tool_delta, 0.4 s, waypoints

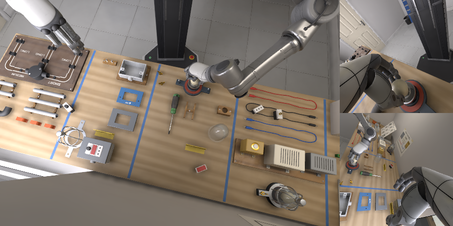R -289 434 347, 0 100 0, 72 0 -69, 68, tips 12 9 134, 26 92 135, 7 93 136, -11 44 71. L 134 734 377, 0 100 1, 78 0 -63, 36, tips 14 -24 134, 25 -77 135, 7 -77 135, -11 -43 68. Base. Camera 1675, 2 96 28, 100 -2 0

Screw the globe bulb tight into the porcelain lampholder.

R500500500500500500501t500499500i500500500m500500500r500500499 L500500500500500580497t500499500i500501500m500501500r500499499 B500500500
